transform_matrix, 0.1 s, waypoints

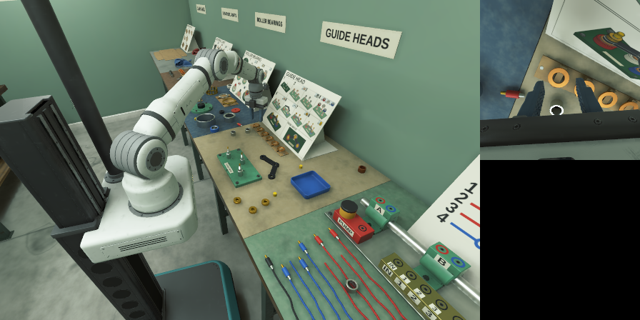R 543 538 56, 0 -1 -100, 65 -76 1, 46. Base. Camera 222 -574 637, 15 79 -59, 97 -23 -6
matrix: 0.759 0.652 0.001 0.543 0.652 -0.759 -0.006 0.538 -0.004 0.005 -1.000 0.056; gripper: 0.046
base: 0.000 0.000 0.000

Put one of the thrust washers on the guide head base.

matrix: 0.762 0.648 0.004 0.542 0.648 -0.762 -0.004 0.537 0.000 0.005 -1.000 0.049
